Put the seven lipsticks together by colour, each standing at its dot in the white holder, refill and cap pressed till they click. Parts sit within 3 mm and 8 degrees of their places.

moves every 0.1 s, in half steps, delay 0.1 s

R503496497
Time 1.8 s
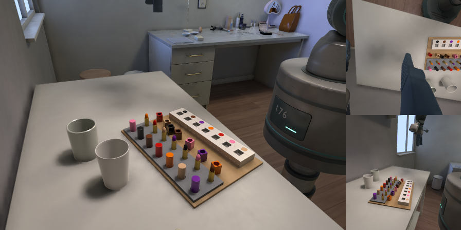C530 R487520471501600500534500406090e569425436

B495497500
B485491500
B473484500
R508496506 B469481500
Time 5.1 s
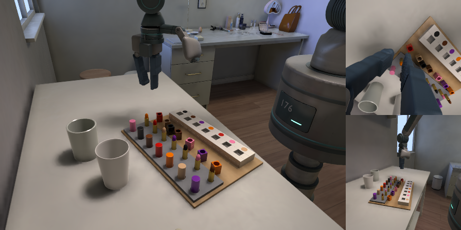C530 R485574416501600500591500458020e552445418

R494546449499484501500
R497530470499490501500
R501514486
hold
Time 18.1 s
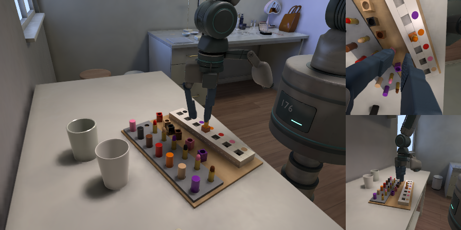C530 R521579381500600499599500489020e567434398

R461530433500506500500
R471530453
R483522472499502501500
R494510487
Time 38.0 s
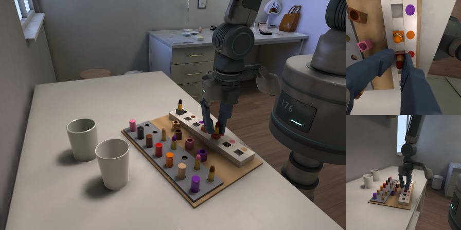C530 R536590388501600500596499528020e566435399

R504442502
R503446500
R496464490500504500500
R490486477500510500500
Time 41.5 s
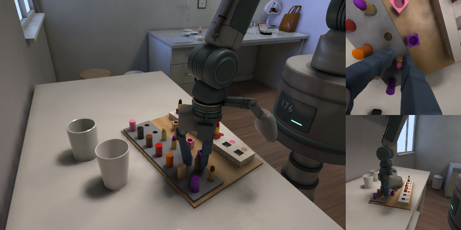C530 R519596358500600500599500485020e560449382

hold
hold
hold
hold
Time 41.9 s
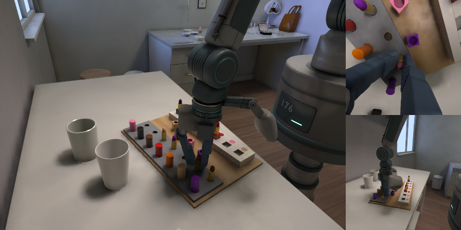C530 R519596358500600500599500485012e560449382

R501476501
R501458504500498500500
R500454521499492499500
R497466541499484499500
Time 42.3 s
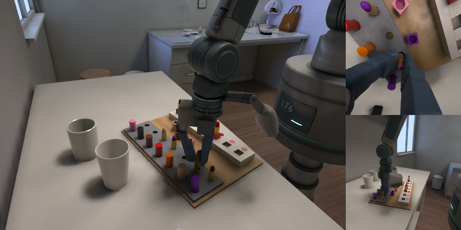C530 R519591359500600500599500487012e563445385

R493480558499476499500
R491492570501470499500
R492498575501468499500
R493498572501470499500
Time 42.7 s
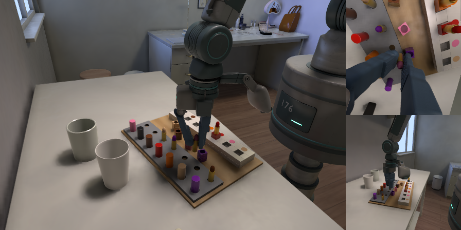C530 R517588372501600499600499506012e561442394

R495498556501476499500
R497498538501484499500
R499498517
R501498504501498501500
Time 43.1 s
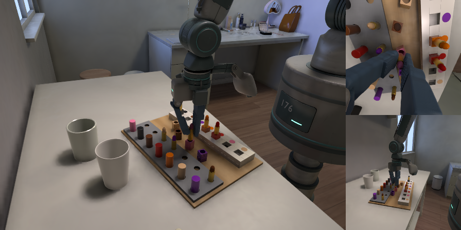C530 R516588382503600500598497521012e560441398

hold
hold
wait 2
R501500501
R501504501500500497500
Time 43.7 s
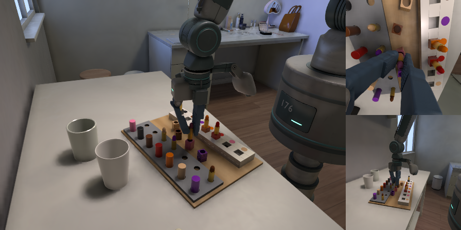C530 R516588382502600500598498522012e560441398

R501506501
R501508501
R503512500
R503516500
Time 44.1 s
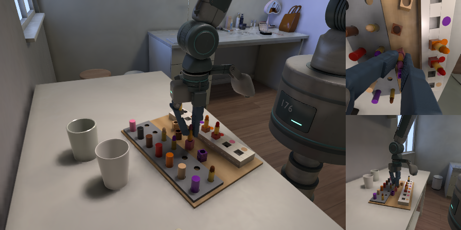C530 R516590382503600500598497522012e558443398

R503524500
R501528501
R501530501
R503538500
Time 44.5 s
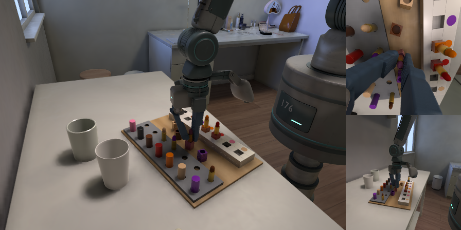C530 R516593382503600500598497522012e557445397

R503540500
hold
R504538502
hold
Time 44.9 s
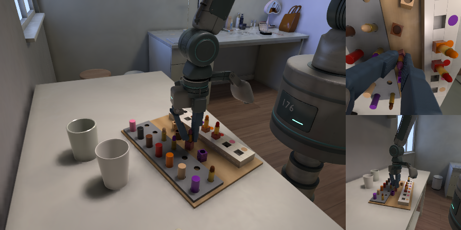C530 R516593382502600500598498522011e556446397

R504534502
R504516502
R504494502
R506466503
R508444500500502500500
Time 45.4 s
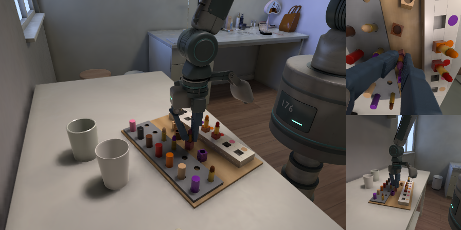C530 R516592382503600500598497522011e558444398

R524454494499506501500
R539482486501512501500
R560498480501518501500
R580500481500524500500
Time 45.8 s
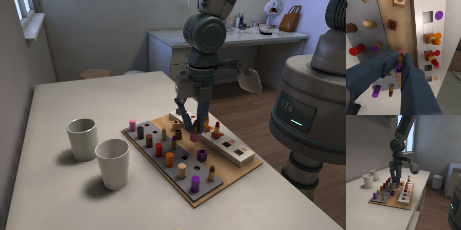C530 R521586380502600501599498515011e564438396

R590498491499526501500
R582498501497524500500
R562500506499516499500
R539500507499510499500
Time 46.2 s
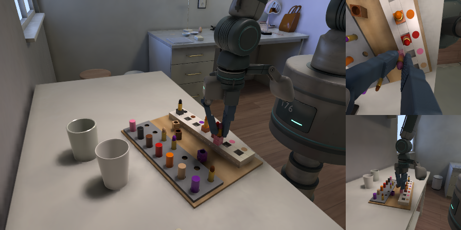C530 R539586379501600499600499498011e571433394

R518498505
R506498503500502500500
hold
hold
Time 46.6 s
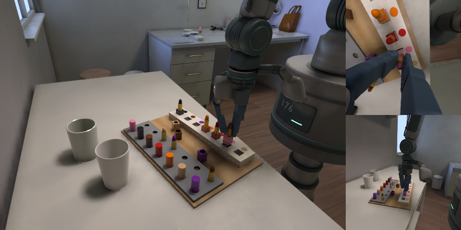C530 R542586379502600499600498494011e571433394

hold
R500500500
R500502500500500503500
R500504500
R503506500501500501500
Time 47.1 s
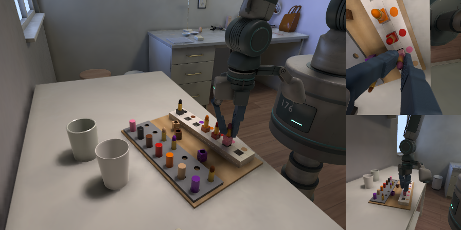C530 R542587379501600499600499494011e571433394

R503510500
R501512501
R501512501
R501510501
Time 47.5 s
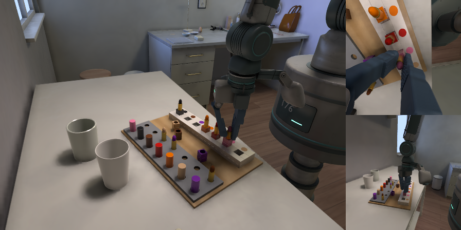C530 R542589379500600500600500494011e569435393

hold
hold
hold
R501498501500500500510
R501498501500500500508
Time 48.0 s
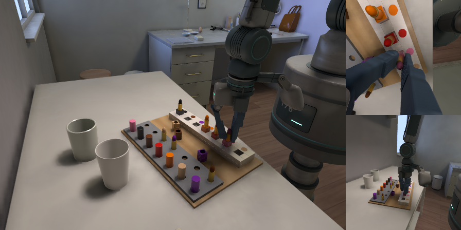C530 R542590379500600500600500494011e568436392

hold
hold
hold
hold
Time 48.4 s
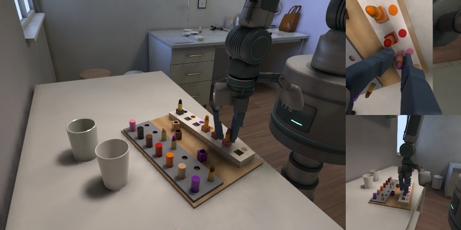C530 R542590379500600500600500494020e568436392

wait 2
R503478500
R506456500
R504440502
R503442500
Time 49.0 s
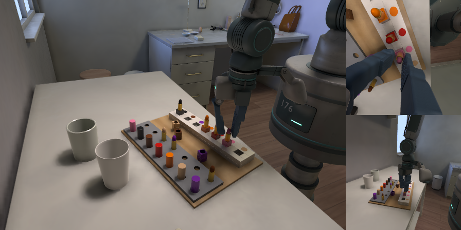C530 R543583379500600500600500494020e574430395

R495464491
R488486475500502500500
R478498455500504500500
R469500436500506500500
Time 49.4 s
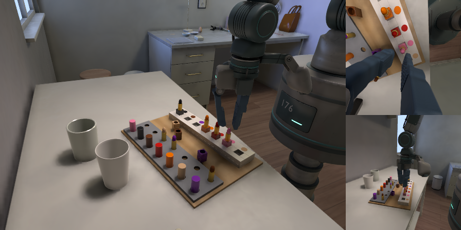C530 R540578374500600500600500493020e577429394

R462500423500506500500
R458504416499506501500
R460518420499506501500
R465532429499506501500
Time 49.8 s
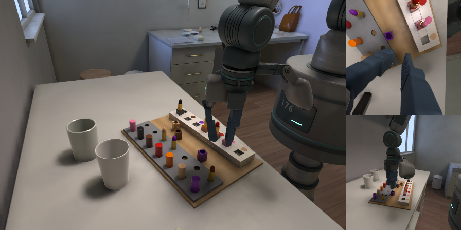C530 R531580357500600501599500488020e573435385

R474532448499506501500
R484522468
R494510487
hold
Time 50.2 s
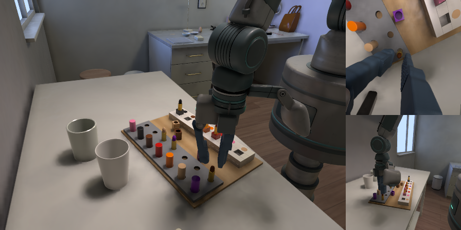C530 R527586348500600501599500485020e570442379

hold
hold
R500510503
R500524503
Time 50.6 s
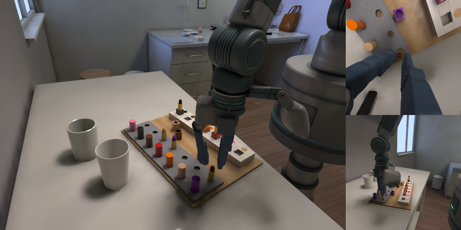C530 R527587348500600500599500485020e569442379

R501534501
R501536501
R500530503
R500522503
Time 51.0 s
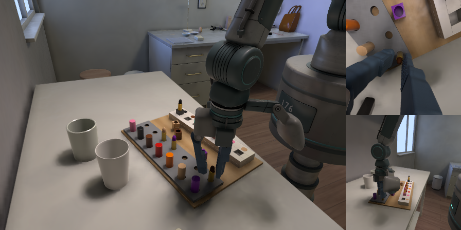C530 R527595348500600500599500485020e566448376

R500510503
hold
hold
R501496501499500499480
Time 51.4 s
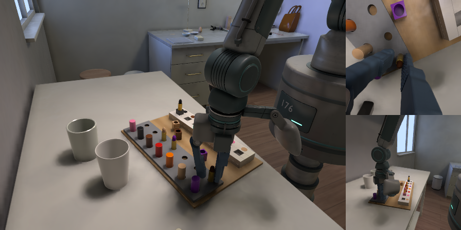C530 R527596348500600500599500485020e565449376

R501498501
hold
hold
hold
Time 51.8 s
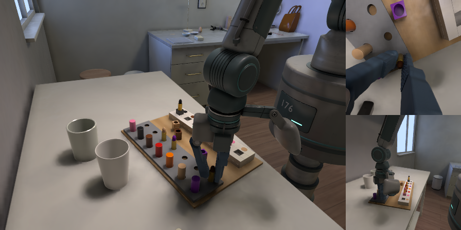C530 R527596348501600500599499485012e565449376

hold
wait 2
R501476501
R500458506
R495454521
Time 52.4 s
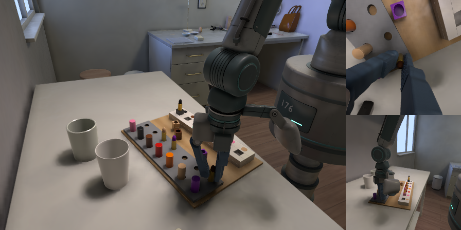C530 R526593348500600499599500485012e567446378

R487466539
R476480560
R468492578
R463498590
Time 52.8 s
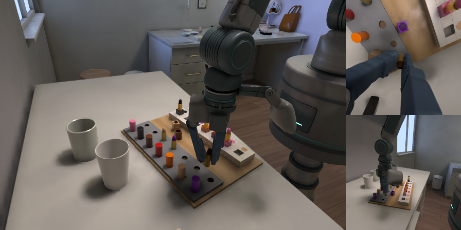C530 R523588358501600499599499486012e565442386

R463498593
R465498595501500499500
R465498592
R466498588
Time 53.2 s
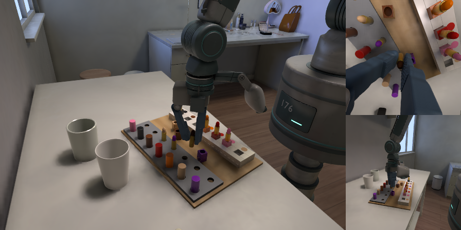C530 R515588377502600499599498486012e559442398

R471496578
R479496557
R487498536
R495498515501500499500
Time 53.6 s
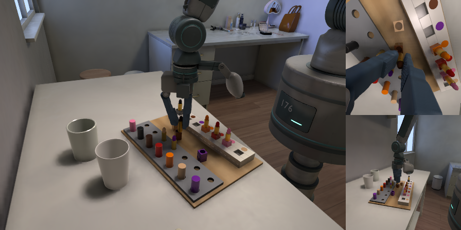C530 R508588392502600499599498486012e557443405

hold
hold
hold
hold
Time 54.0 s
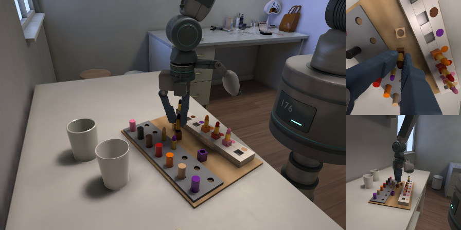C530 R508588393502600499599498486012e556443405

hold
hold
R503498497
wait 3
R501502501
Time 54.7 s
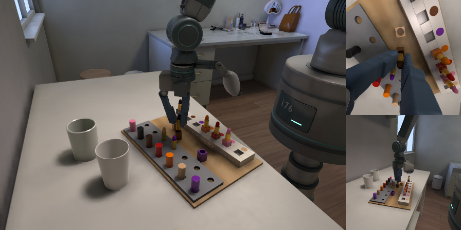C530 R508588392502600499599498486012e556443405

R500504500
R500506500
R503508500
R503512500
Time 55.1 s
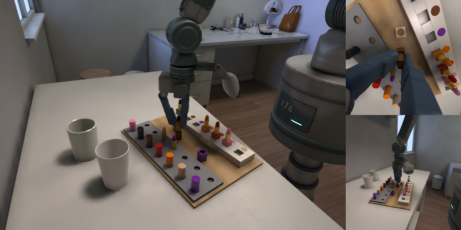C530 R508590393502600499599497486012e555444405

R503516500
R501522499
R500528500
R503530500
